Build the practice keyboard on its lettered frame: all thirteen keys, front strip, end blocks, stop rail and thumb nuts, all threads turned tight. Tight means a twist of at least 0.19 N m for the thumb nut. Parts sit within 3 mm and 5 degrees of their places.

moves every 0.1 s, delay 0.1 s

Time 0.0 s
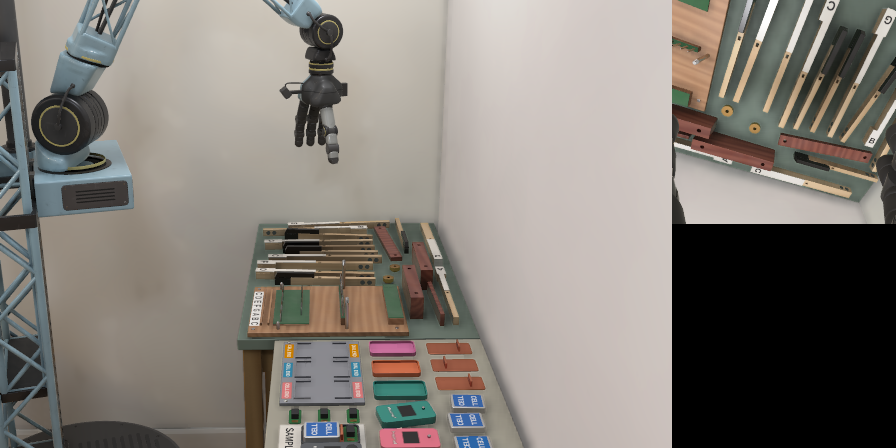C518 R493622770500600500468500595152t500408676i530590678m500590678r470590678e408485732

hold
R500499500500502500500t500503500i500497500m500497500r500497500
R501498500500504500500t500507500i500493500m500493500r500493500
R501497500500508500500t500510500i500490500m500490500r500490500
R502497500500514500500t500510499i500490499m500490499r500490499
R503497500501520500500t500509499i500490499m500490499r500490499
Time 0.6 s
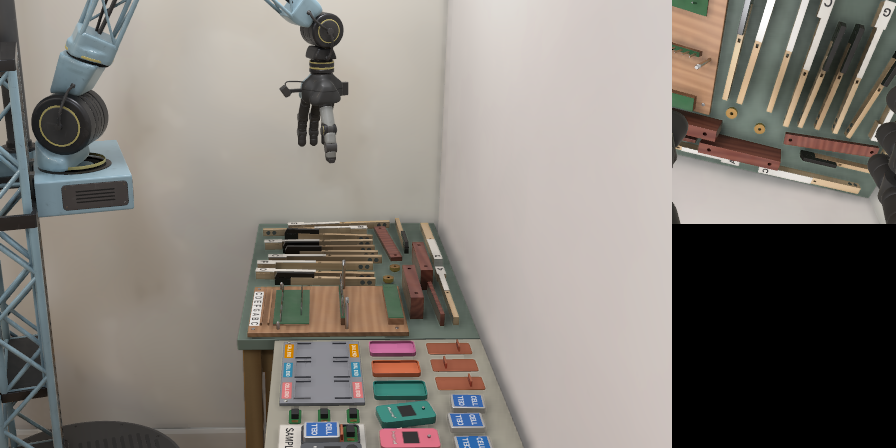C518 R493621770500600500476500597141t500416677i530581679m500581679r470581679e408485732

R504497500501524500500t500508500i500490500m500490500r500490500
R504498500500526500500t500507500i500490500m500490500r500490500
R504499501500526500500t500507500i500489500m500489500r500489500
R504499501501526500500t500507500i500489500m500489500r500489500
R504499500501526500500t500507499i500489500m500489500r500489500
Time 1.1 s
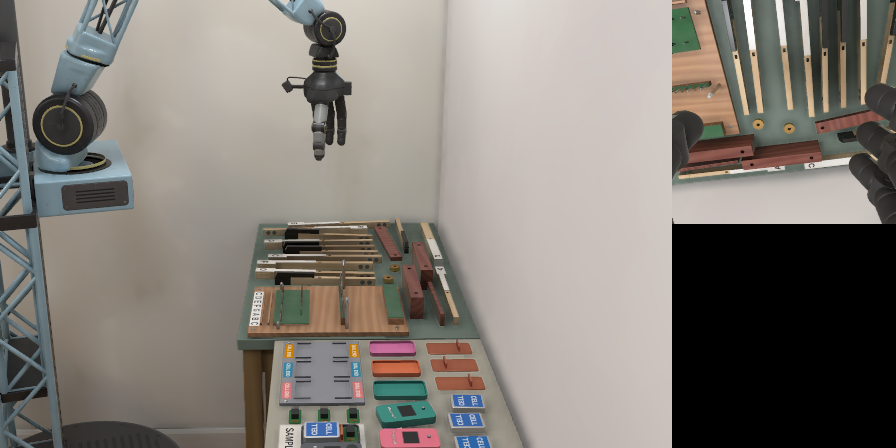C518 R495620770500600500521500598114t500428676i530565678m500565678r470565678e407485735

R504499500500526500500t500508499i500489500m500489500r500489500
R504499500500526500500t500509499i500488500m500488500r500488500
R504499500500526500500t500509500i500488500m500488500r500488500
R504499500501526499500t500510500i500488500m500488500r500488500
R504500500501527499500t500511500i500488500m500488500r500488500
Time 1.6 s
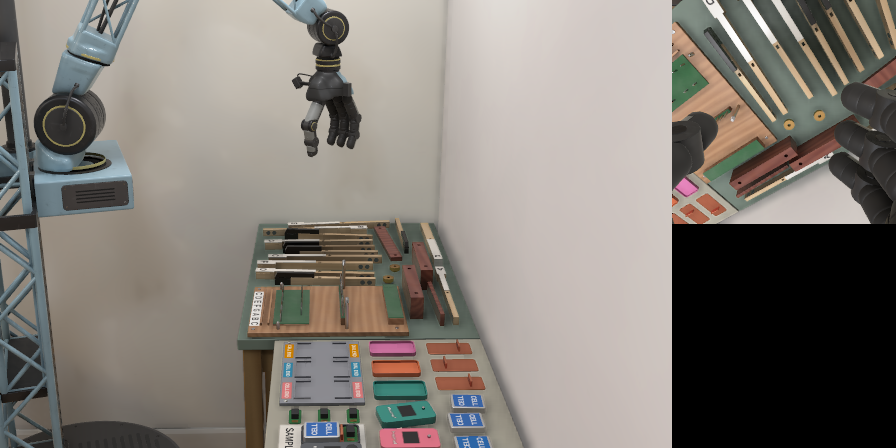C518 R497619770501600501564499577085t500439676i530548678m500548678r470548678e407485738

R504500500500527500500t500511500i500488500m500488500r500488500
R504500500500526500500t500510500i500488500m500488500r500488500
R504500501500526499500t500511500i500488500m500488500r500488500
R504499501500526499500t500511500i500489500m500489500r500489500
R504499500500526499500t500512500i500489500m500489500r500489500
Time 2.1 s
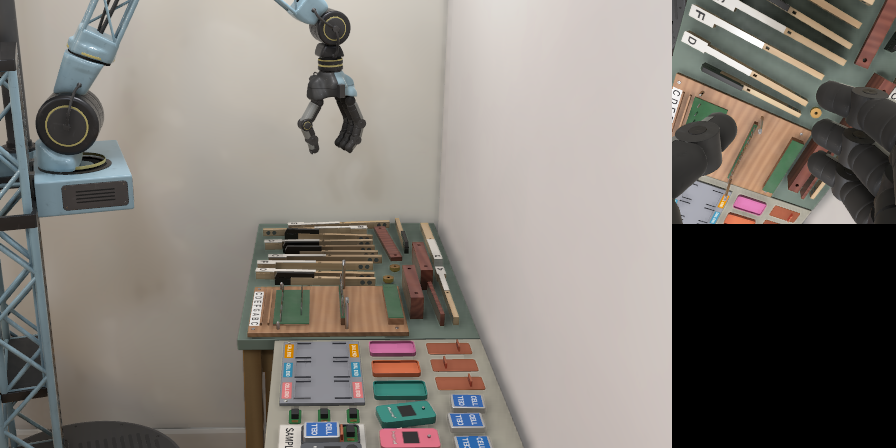C518 R500619770502600501593497538053t500454676i530530678m500530678r470530678e407485742

R504500500500526500500t500512500i500495500m500495500r500495500
R504501500500526500500t500512500i500495500m500495500r500495500
R504502501500526499500t500512500i500496500m500496500r500496500
R504503500500527499500t500512500i500496500m500496500r500496500
R503504500500527499500t500501500i500499500m500499500r500499500
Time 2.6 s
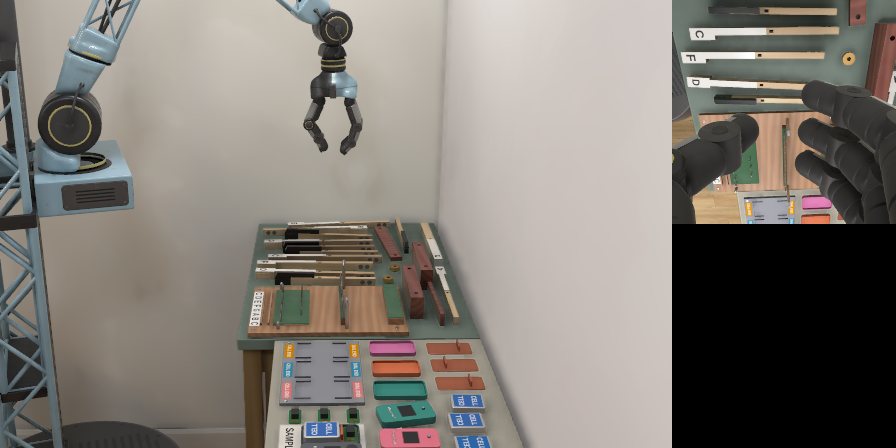C518 R502620771504600500599496491026t500470676i530520678m500520678r470520678e407486746

R504505501500526500500t500507498i500494499m500494499r500494499
R504507501500526500500t500502500i500499500m500499500r500499500
R504509500500526499500t500504500
R504511500499527499500t500503501
R504513501499527499500t500503499i500499499m500499499r500499499
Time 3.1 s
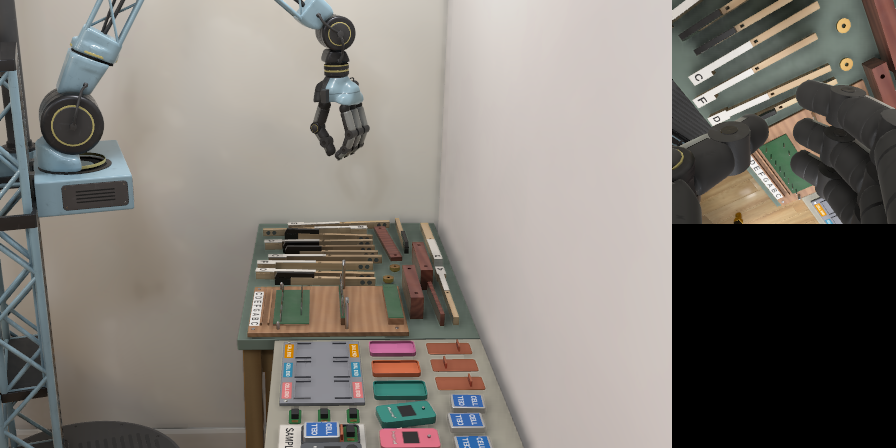C518 R504623771504600498584496445018t500476675i530517678m500517678r470517678e409488751

R505517501500526500500t500511496i500494498m500494498r500494498
R504520500500526500500t500501500i500501500m500501500r500501500
R504524500500526499500
R504529501499526499500t500497502
R504535500499525500500e520516515
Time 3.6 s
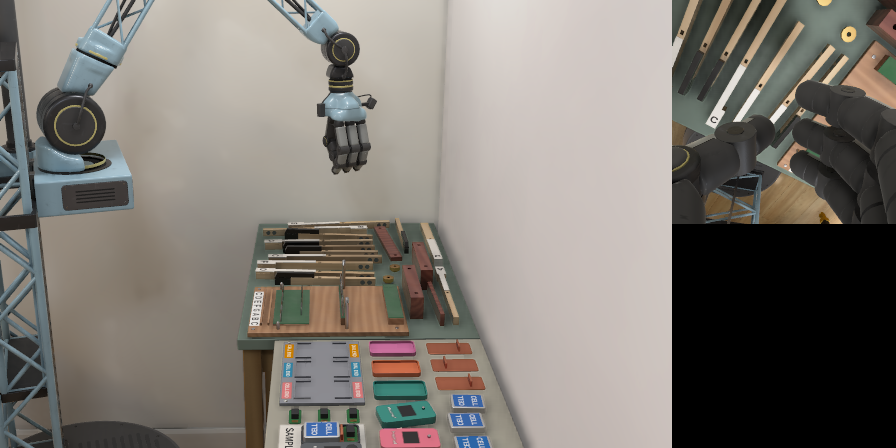C518 R506634771503600496548495413013t500480675i530517677m500517677r470517677e415492758

R504540500499523500500
R503542499500520499500
R502543501500517499500
R501543500500513500500
R502543500500510500500
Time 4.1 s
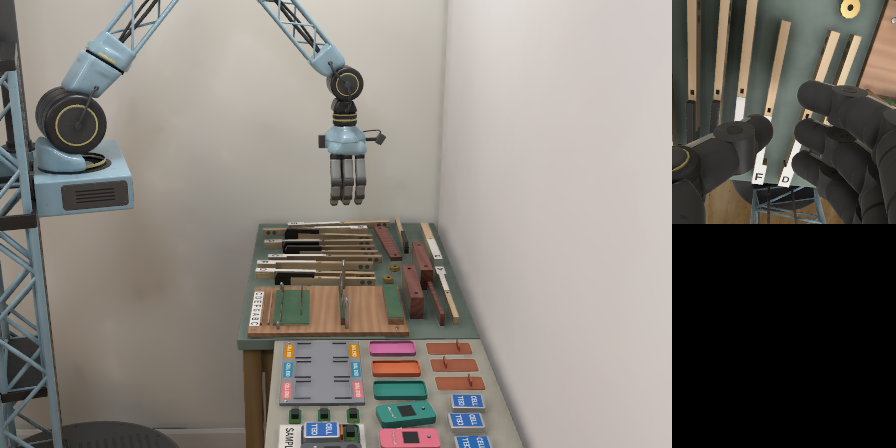C518 R508655771501600494513494401015t500479676i530518678m500518678r470518678e426502767

R501542500500508499500
R500542500500506499500
R500542500
R500540500500502500500
R500532500
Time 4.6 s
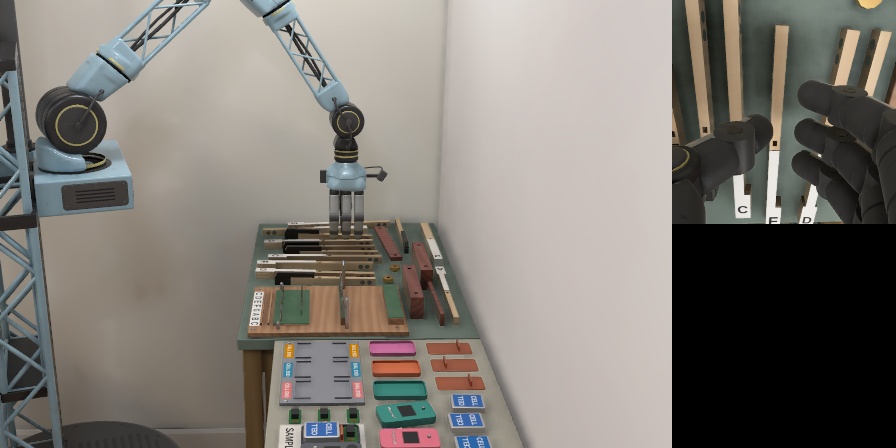C518 R509678771500600494502494400015t500479676i530518678m500518678r470518678e438515773

R500522500500501499500
R500512500
hold
hold
R500500500
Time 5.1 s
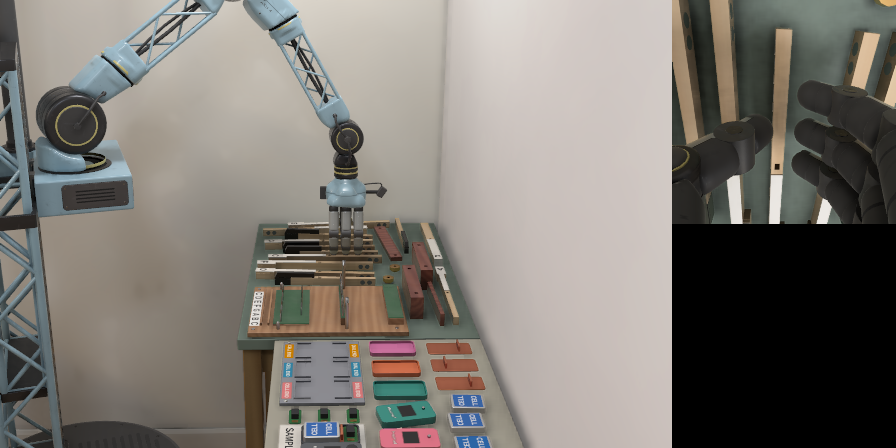C518 R509686771500600494500494400015t500479676i530518678m500518678r470518678e443522775

R500503500
R501507500
R501513500
R502518500
R502518500
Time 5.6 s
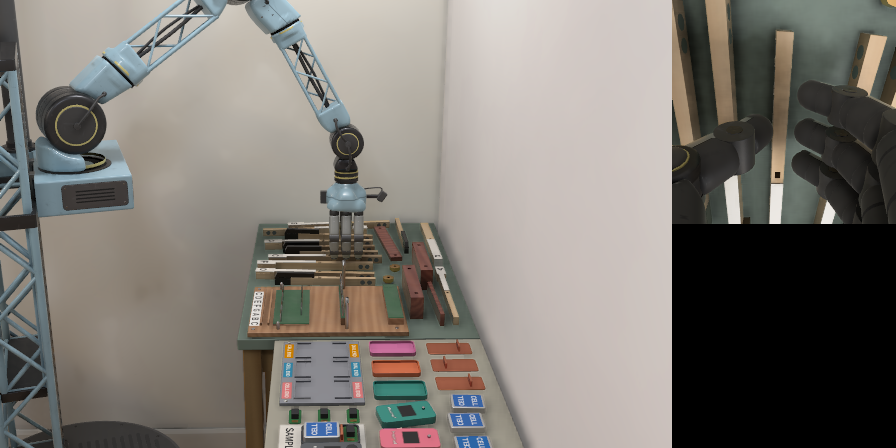C518 R509690771500600494500494400015t500479676i530518678m500518678r470518678e445524775

R501515500
R500511500
R500508500
R500505500
hold
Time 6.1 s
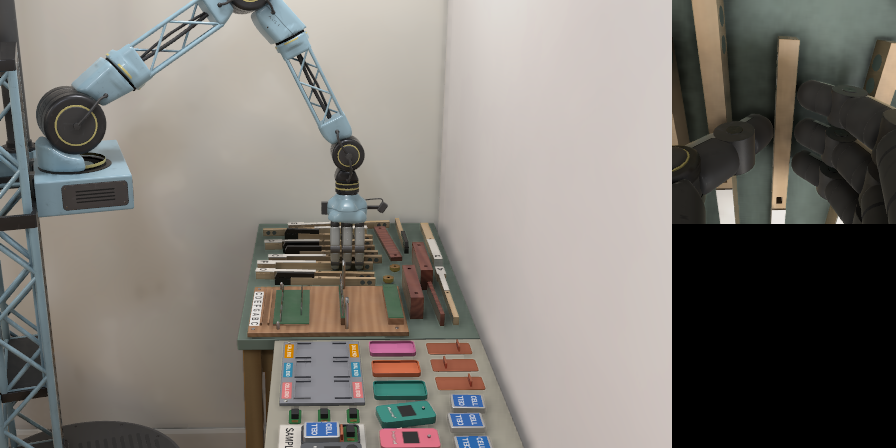C518 R509696771500600494500494400015t500479676i530518678m500518678r470518678e449529776

hold
Rt500501500i500499500m500499500r500499500
Rt500504500i500496500m500496500r500496500
hold
Rt500504500i500496500m500496500r500496500
Rt500499500i500501500m500501500r500499500
Rt500510496i500495498m500496498r500496498
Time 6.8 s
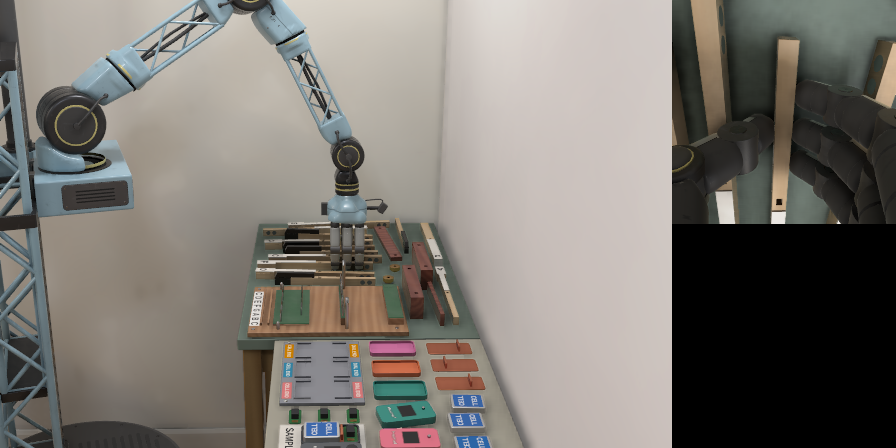C518 R509697771500600494500494400010t500482676i530515678m500515678r470515678e449529776

Rt500521490i500490496m500490496r500490496
Rt500529485i500485494m500485494r500486494
Ri500485494r500486494
Rm500485494r500485494
Ri500485494
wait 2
R500494499
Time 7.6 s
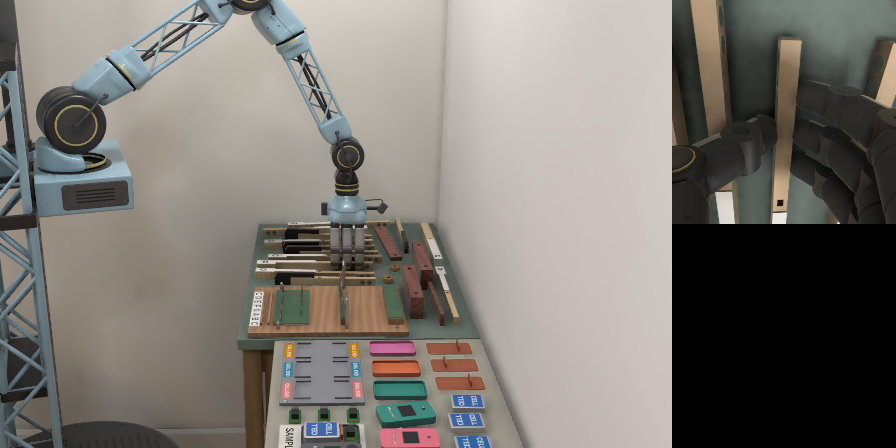C518 R509697771500600494500494400006t500485675i530515677m500514677r470514677e449529776

R500487499
R500478499
R500471497500500501500e488481492
R503462489e486475486
R505457477
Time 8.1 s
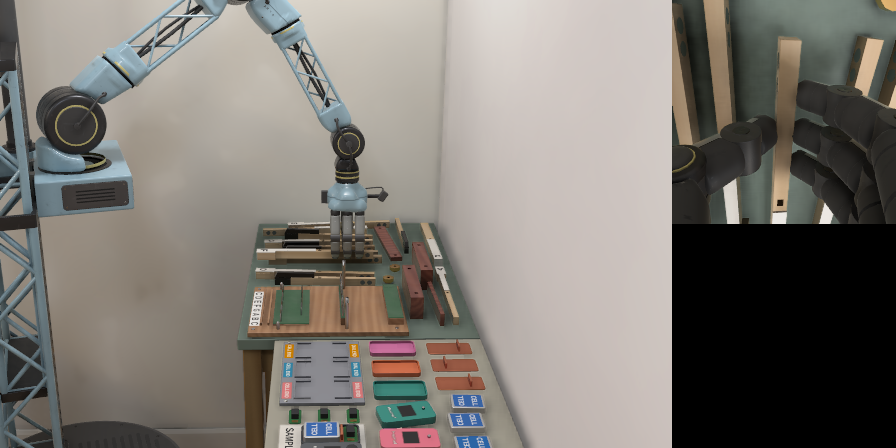C518 R509687770500600494500494400006t500485675i530515677m500514677r470514677e445524774

R509462464
R511472453499499500500
R513483445
R513490443
R513497442499499501500
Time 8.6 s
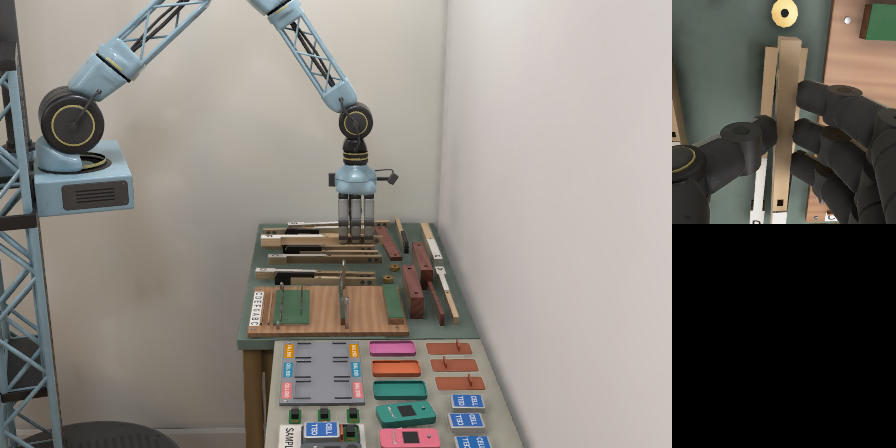C518 R515671748501600493501493400006t500485675i530515677m500514677r470514677e441513762

R513501442
R513505443
R513507445499500500500
R511512453
R508517465e513513476
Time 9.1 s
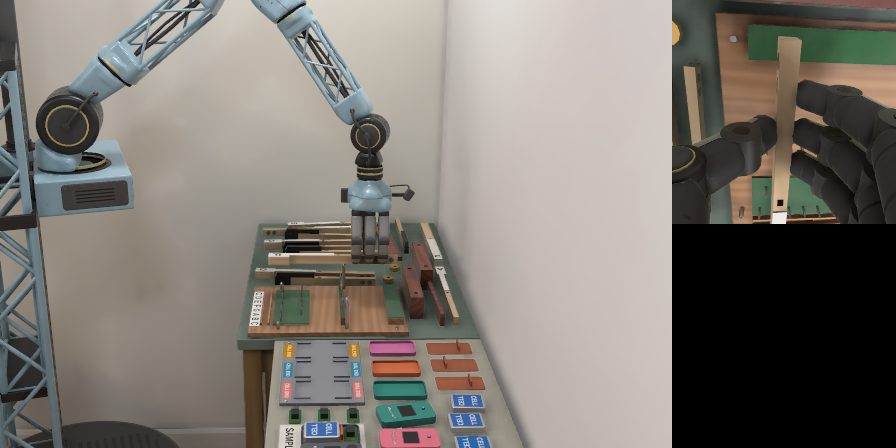C518 R521673719499600492502492400006t500485675i530515677m500514677r470514677e448517746

R504516480499499499500e510511484
R502513490e507508493
R501506499e503504500
R500502500e501502501
Re500500501
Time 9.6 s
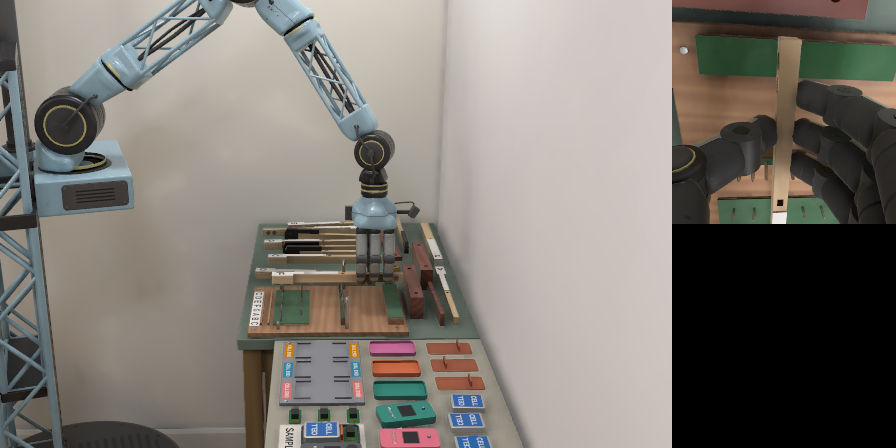C518 R523680711500600491503491400006t500485675i530515677m500514677r470514677e453522739

hold
hold
R499502499
R499503498501501499500
R499505499
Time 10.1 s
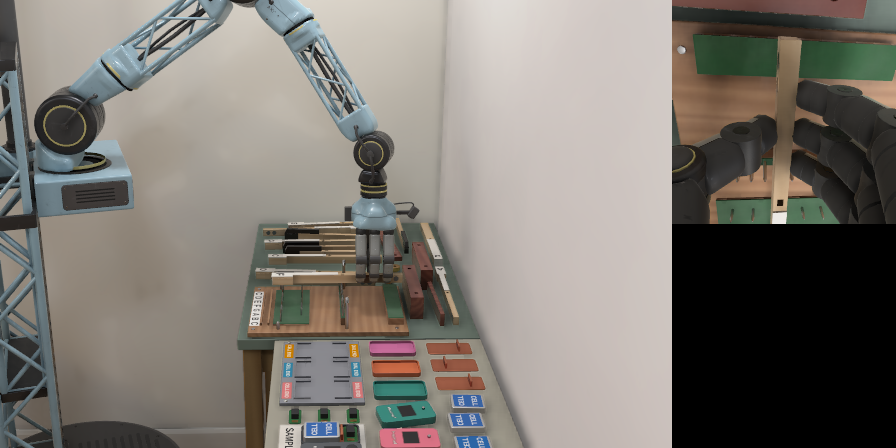C518 R523680711500600491503491400006t500485675i530515677m500514677r470514677e453522739

R500505499
R500505500
R500505500
R500506500
R500508500
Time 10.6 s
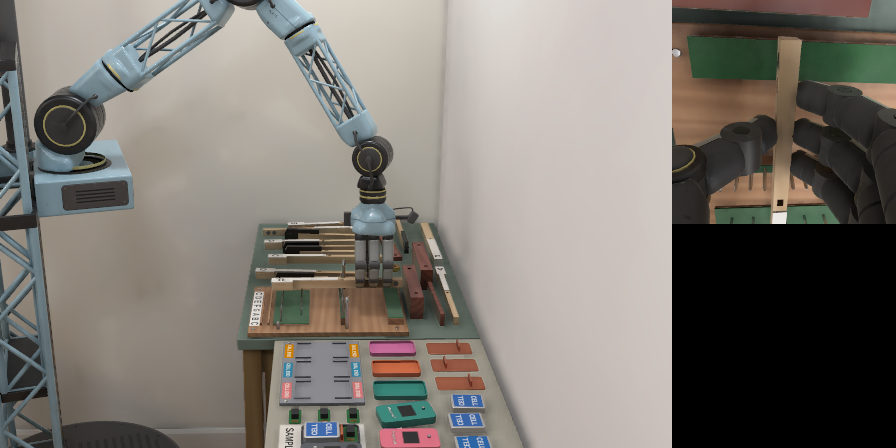C518 R523683710501600492502492400006t500485675i530515677m500514677r470514677e454523737

R500509500
R500509500t500525487i500484493
R500509500
R500509500
R500506500
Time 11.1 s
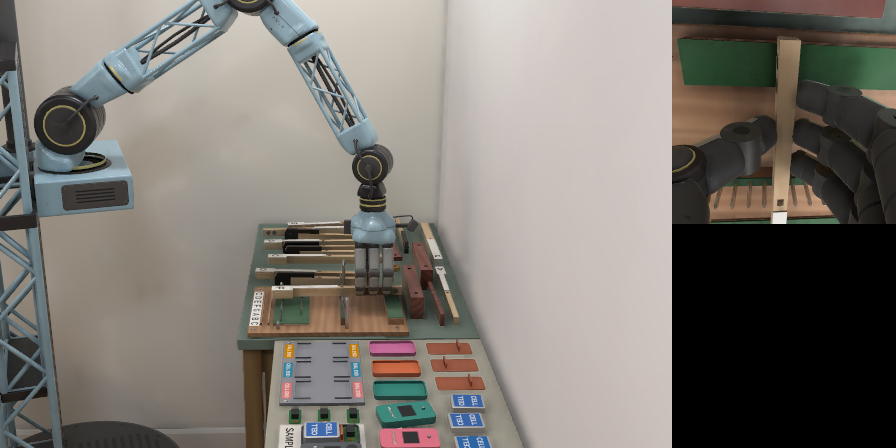C518 R523688710501600492502492400006t500484675i530514677m500514677r470514677e457527737

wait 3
Rt500513494i500492497m500493497r500492497
Rt500500499i500499500m500499500r500499500
Rt500499500i500501500m500501500r500501500
R500500500500500500500
Rt500501500i500501500m500501500r500501500
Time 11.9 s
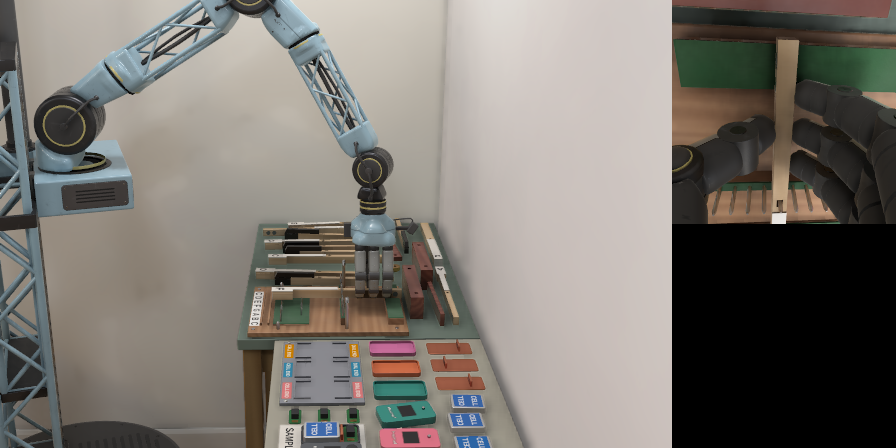C518 R523689710501600492502492400010t500482675i530515678m500515678r470515678e457528737

Rt500500499m500501500
hold
hold
Rt500501500r500501500
R500496500
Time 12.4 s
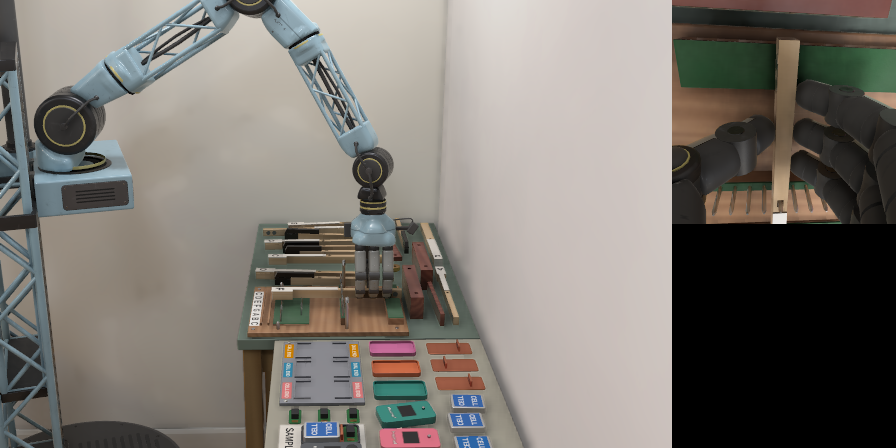C518 R523689710501600492503492400012t500481675i530516678m500517678r470516678e457528737

R500491501
R499482503500498500500
R499474508500494500500r500499500
R498470516500487500500i500501500r500500499
R496472525500480500500t500499500m500501500r500501500
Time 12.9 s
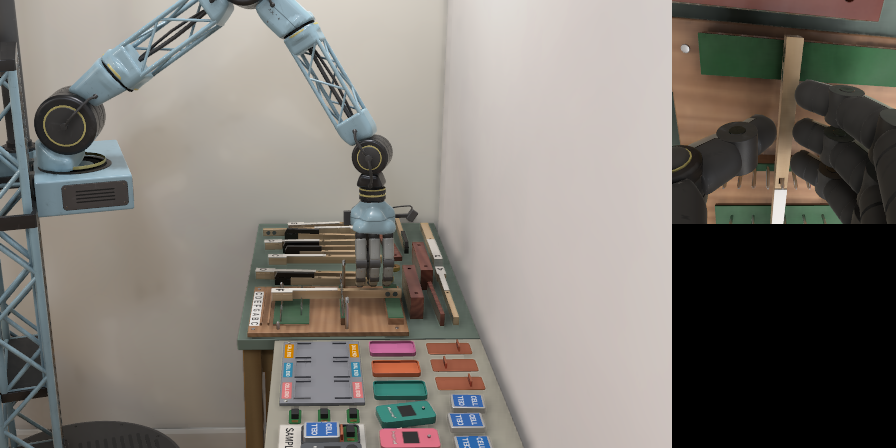C518 R523679714502600492512492401011t500482675i530516678m500517678r470517678e452520739

R495476535500474500500t500498501
R494480542500468501500i500501500
R494485547500464501500
R494488549500463501500i500501500
R493492550500462501500t500499500
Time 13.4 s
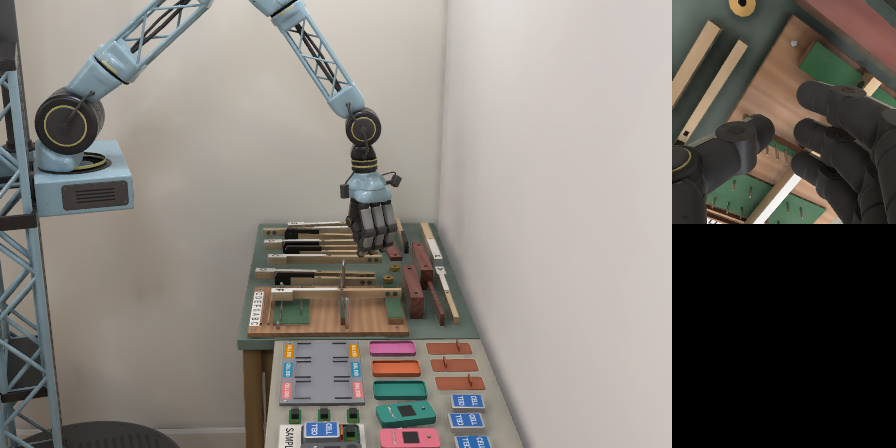C518 R520670733505600493559492420014t500481676i530518678m500518678r470518678e445512741

R494493550501462500500
R494496549501462500500
R494497548501462501500
R494498549500462501500
R494499549500463500500
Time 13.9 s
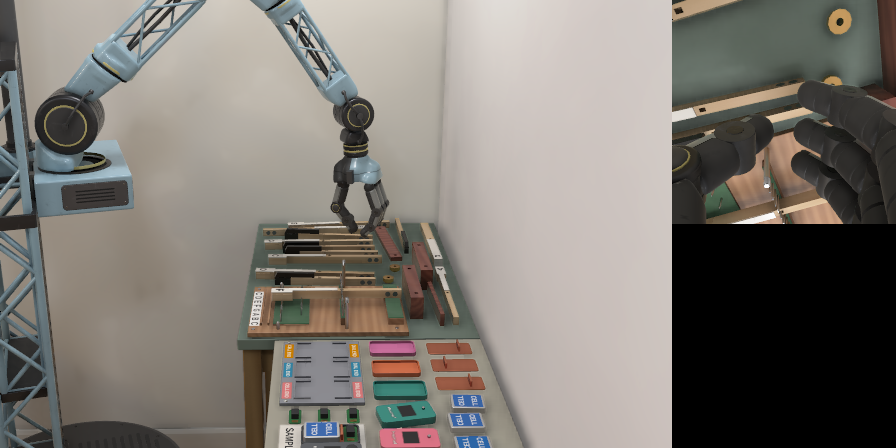C518 R517667759507600498597493476014t500480676i530518678m500518678r470518678e441509743

R494500550500462500500e505505498
R494501550501462501500e508508497
R494502549501462501500e509510500
R494504550500462500500e510511503
R494505550500462500500e512514504
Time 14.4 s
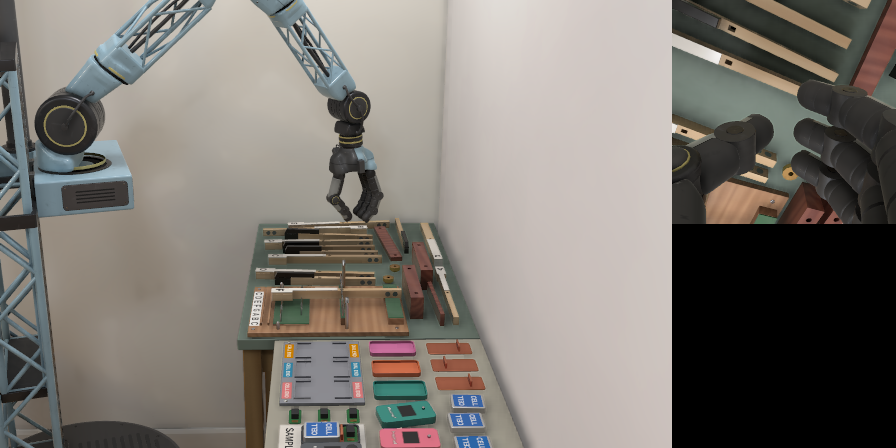C518 R514668785506600502589493544014t500480676i530518678m500518678r470518678e444512744

R494507549500463501500
R495509549501463501500
R494512549501463500500
R495515544500466500500
R496518539500470500500
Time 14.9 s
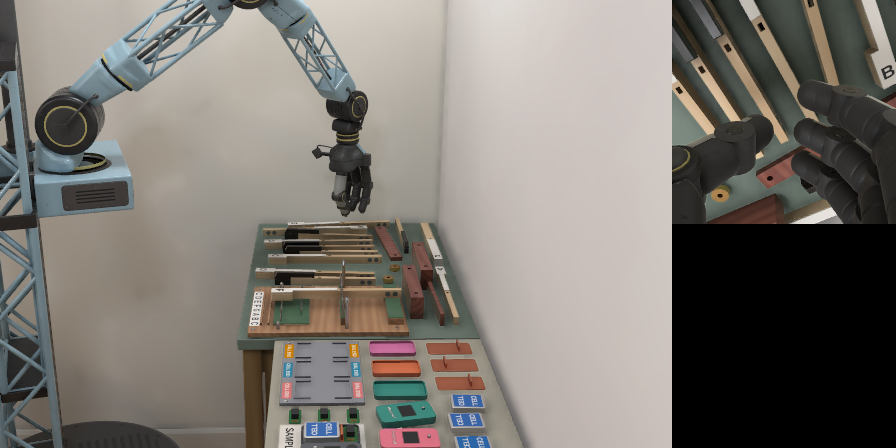C518 R511673811503600505541494591014t500480676i530518678m500518678r470518678e451521748

R497522531500476500500
R497525523501482500500
R497523515501489500500
R499518507501495499500
R500511502
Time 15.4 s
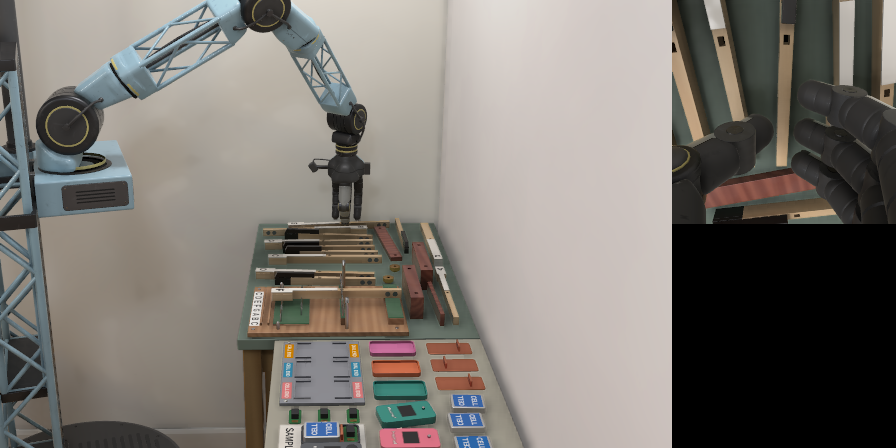C518 R509684824500600505508495600014t500480676i530518678m500518678r470518678e459534754

R499505500
R500501500500500500500
hold
hold
R500503500
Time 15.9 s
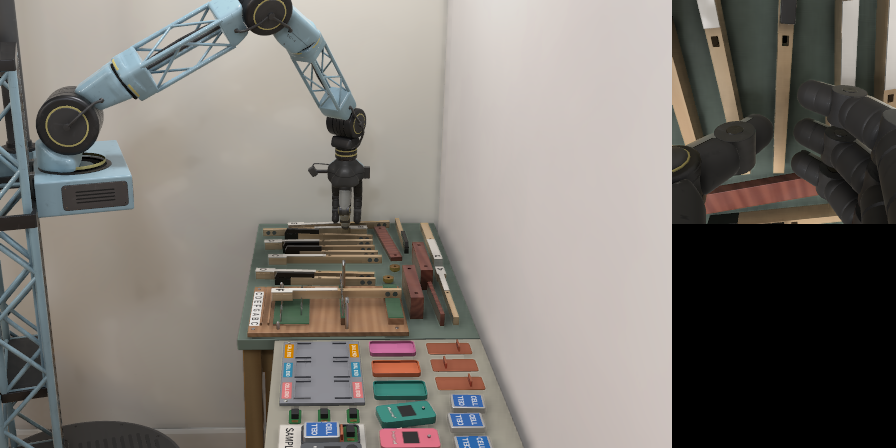C518 R509686824501600506508494600014t500480676i530518678m500518678r470518678e460536755

R500507500
R500513500
R500517501
R500517501
R500514500
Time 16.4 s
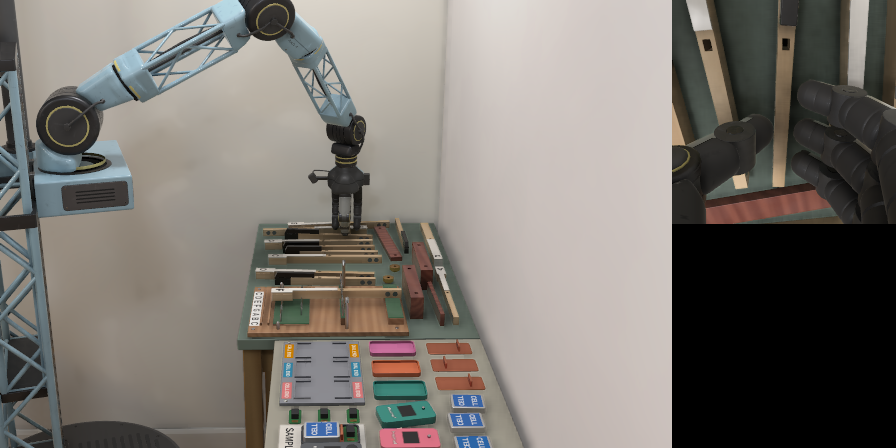C518 R509692824500600505508495600014t500480676i530518678m500518678r470518678e461539757

R500510499
R500508500
R500505500
hold
hold
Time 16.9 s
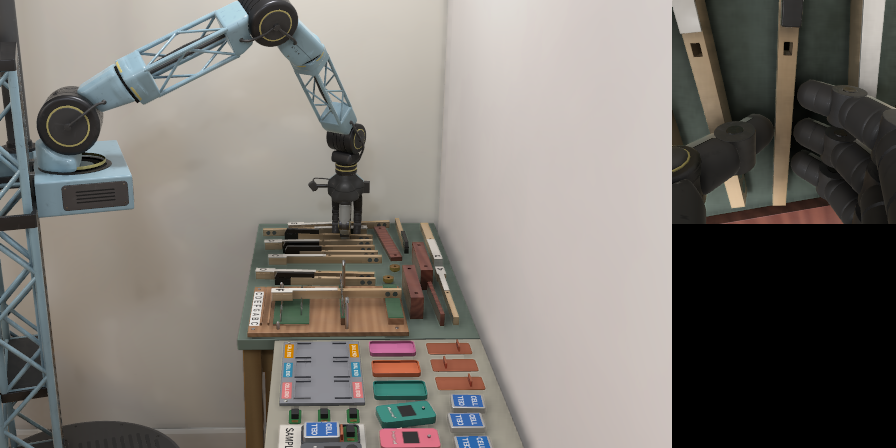C518 R509697824500600505508495600014t500480676i530518678m500518678r470518678e463542758

Rt500501500i500499500m500499500r500499500
Rt500505500i500495500m500496500r500496500
hold
Rt500505500i500495500m500496500r500496500
Rt500501500i500499500m500501500r500501500
Rt500511495i500495498m500495498r500495498
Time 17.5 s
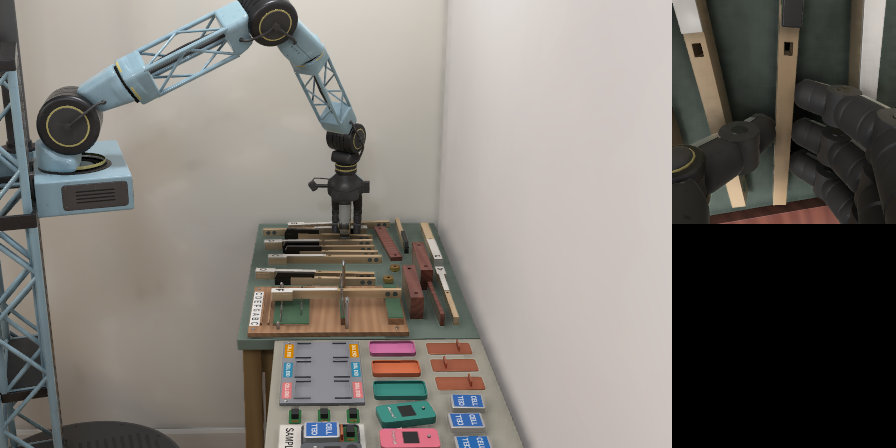C518 R509696824501600506508494600009t500483676i530515678m500515678r470515678e463542758

Rt500522489i500489495m500489495r500489495
Rt500529484i500485493m500484493r500484493
Rt500527486m500485494
Ri500485494
hold
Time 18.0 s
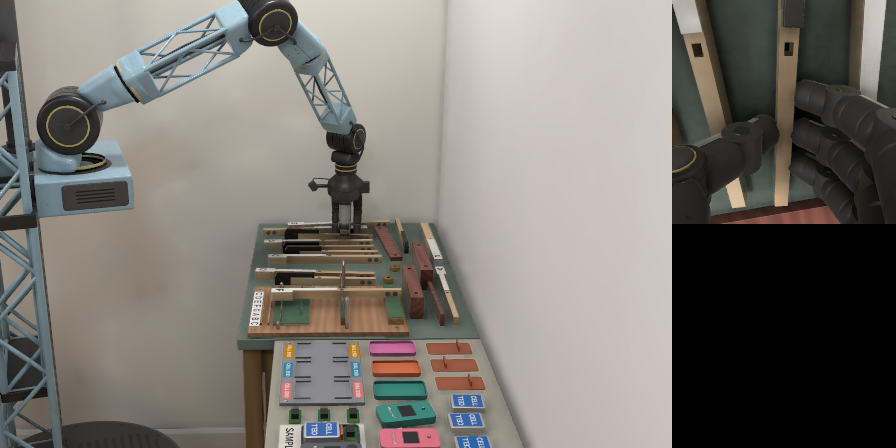C518 R509697824501600506508494600006t500485675i530514678m500514677r470514677e463542758

hold
R500494500e500498495
R500487500
R500477498500499500500
R500470494
R502464482
R503463468
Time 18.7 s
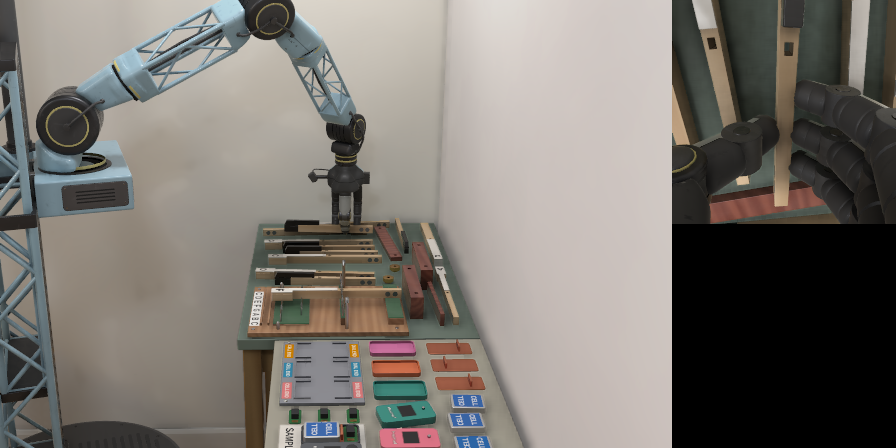C518 R510686823501600506507494600006t500485675i530514678m500514677r470514677e459534753

R505468453501499500500
R505476445
R506483442500499501500
R506488441500499501500
R506492440500499501500e494492454
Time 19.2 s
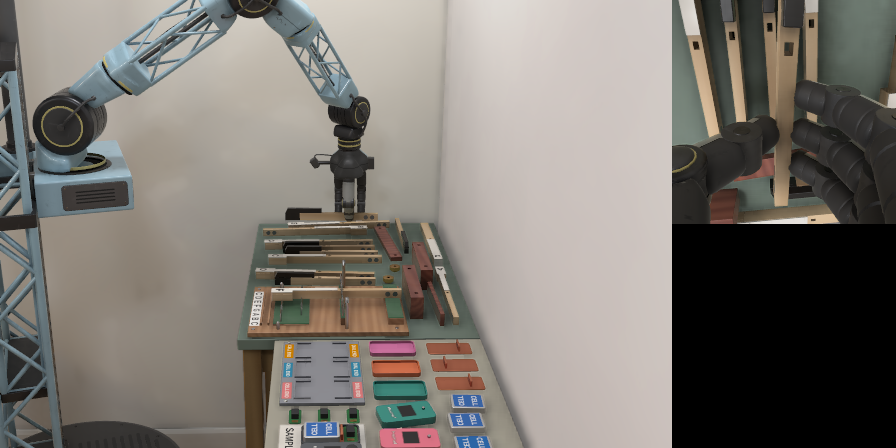C518 R512673800501600506506494600006t500485675i530514678m500514677r470514677e455524736

R506495439500499501500e494495454
R506497439501498501500e493497457
R506498440e491498460
R506499440500499500500e491499461
R505500440500499500500
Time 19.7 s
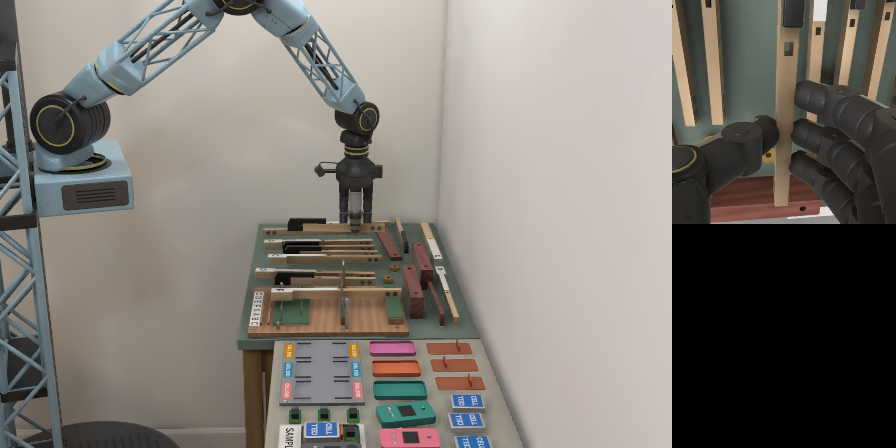C518 R515671769500600508503492600006t500485675i530514678m500514677r470514677e451521713

R506502440
R506502439500499501500
R506503439500499501500
R506504440500499500500
R506505441500499500500
